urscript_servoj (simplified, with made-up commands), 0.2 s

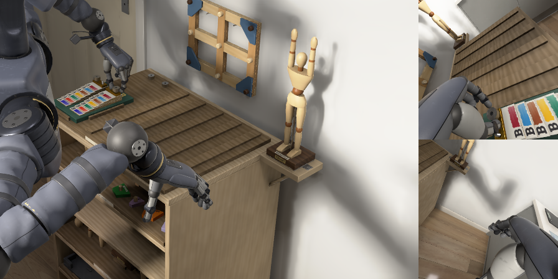R joints 107 108 -83 137 -83 73 -169, 340 -360 257, 0 0 -100, 94 34 0, 96, tips 15 -12 123, 21 106 124, 4 106 125, -13 107 122, -28 104 102. L joints 20 113 -62 102 -19 41 82, 326 516 78, 0 0 -100, -68 73 0, 14, tips 17 -27 125, 15 -67 125, 6 -45 63, -10 -43 56, -22 -42 51. Torso joints 643. Base. Camera 126 -1453 1109, 21 82 -53, 97 -23 4
right: servoj([1.8716, 1.8824, -1.4423, 2.3979, -1.4489, 1.2821, -2.9413])
right: rq_move(0)
right: set_thumb([0.015, -0.012, 0.123])
right: set_index([0.021, 0.106, 0.124])
right: set_middle([0.004, 0.106, 0.125])
right: set_ring([-0.013, 0.107, 0.122])
right: set_little([-0.028, 0.104, 0.102])
left: servoj([0.3543, 1.9726, -1.0831, 1.7716, -0.3301, 0.7108, 1.4379])
left: rq_move(219)
left: set_thumb([0.017, -0.027, 0.125])
left: set_index([0.015, -0.067, 0.125])
left: set_middle([0.006, -0.045, 0.063])
left: set_ring([-0.010, -0.043, 0.056])
left: set_little([-0.022, -0.042, 0.051])
set_torso([0.643])
set_base([0.000, 0.000, 0.0000])

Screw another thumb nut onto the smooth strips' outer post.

left: servoj([0.3482, 2.0822, -1.1732, 1.9736, -0.1487, 0.2847, 1.6444])
left: set_thumb([0.018, -0.027, 0.124])
left: set_index([0.015, -0.067, 0.126])
left: set_little([-0.022, -0.042, 0.050])
set_base([0.000, 0.000, 0.0003])
